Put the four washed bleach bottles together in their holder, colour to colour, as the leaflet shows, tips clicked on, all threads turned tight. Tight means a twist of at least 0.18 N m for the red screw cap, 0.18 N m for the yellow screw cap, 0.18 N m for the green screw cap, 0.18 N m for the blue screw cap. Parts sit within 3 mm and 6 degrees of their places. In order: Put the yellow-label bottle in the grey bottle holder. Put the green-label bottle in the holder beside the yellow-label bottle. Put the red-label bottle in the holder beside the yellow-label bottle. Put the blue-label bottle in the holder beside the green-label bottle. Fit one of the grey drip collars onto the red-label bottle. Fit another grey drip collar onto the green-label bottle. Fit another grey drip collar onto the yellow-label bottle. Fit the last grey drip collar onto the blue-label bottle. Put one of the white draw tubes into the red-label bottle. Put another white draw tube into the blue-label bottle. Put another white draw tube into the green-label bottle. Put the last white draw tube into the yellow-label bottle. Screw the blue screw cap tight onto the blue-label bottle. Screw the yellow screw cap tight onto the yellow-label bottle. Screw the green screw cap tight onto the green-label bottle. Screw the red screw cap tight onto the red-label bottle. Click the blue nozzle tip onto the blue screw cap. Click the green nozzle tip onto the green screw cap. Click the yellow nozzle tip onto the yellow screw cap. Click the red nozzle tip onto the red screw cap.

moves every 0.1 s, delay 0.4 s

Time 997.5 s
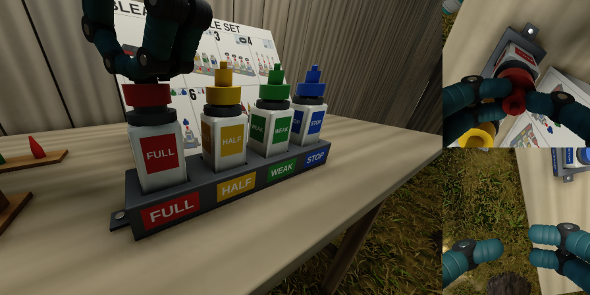C524 R565474292500600501466499594020t500481629i512518631m488518631e627444261 L481501287500600500424500565010t500515629i512488630m488486630e412419285 E500525

L501500500501553499500
L501500500500554500500
L500501500500554500500e499509504
L501500500500554500500
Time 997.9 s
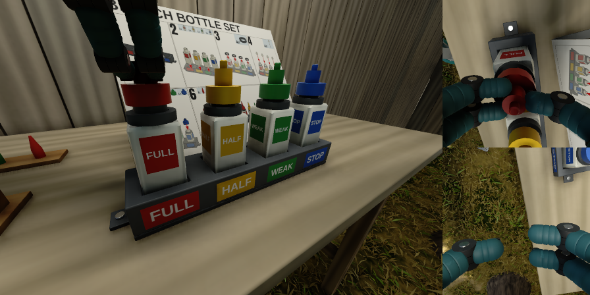C524 R565474292500600501466499594020t500481629i512518631m488518631e627444261 L481501287500600500492500600010t500514629i512488630m488486631e410424287 E500525

L500500499501554499500
L500500499501554499500e498511504
L500500500500554500500
L501500500500554500500e500508504
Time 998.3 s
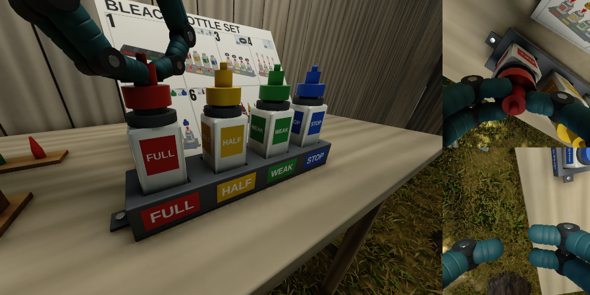C524 R565474292500600500466500594020t500481629i512518631m488518631e627444261 L482502287500600500566500576010t500514629i512488630m488486631e410428289 E500525

L500501499500553499500
L500501499500553499500
L500500500500554499500e499507502
L500500500500554499500
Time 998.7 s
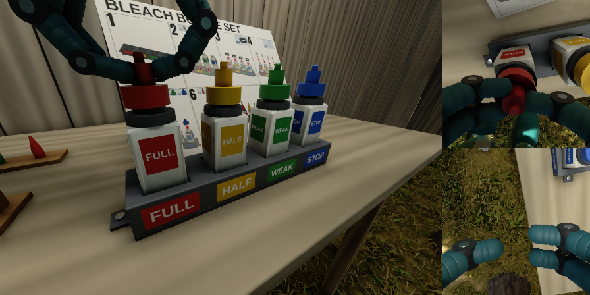C524 R565474292500600501466499594020t500481629i512518631m488518631e627444261 L482502287499600500600501505010t500514629i512488630m488486631e409433291 E500525

L500500499500553499500
L500500499501554499500
L500500499500554499500e499507502
L499500499500554500500
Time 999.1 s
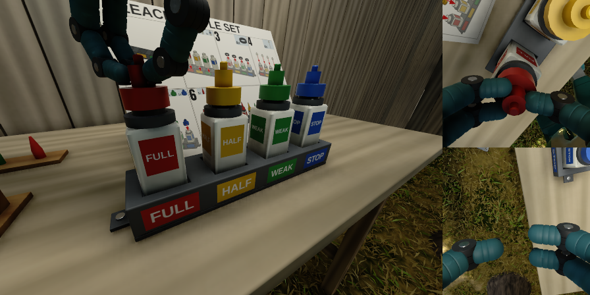C524 R565474292500600500466500594020t500481629i512518631m488518631e627444261 L482501287500600500566500425010t500515629i512488630m488486631e408436292 E500525

L500500500500553500500
L500500500500554499500e499511503
L500500500500554499500
L499501500500553500500t500493496i500506497m500509494e500507502
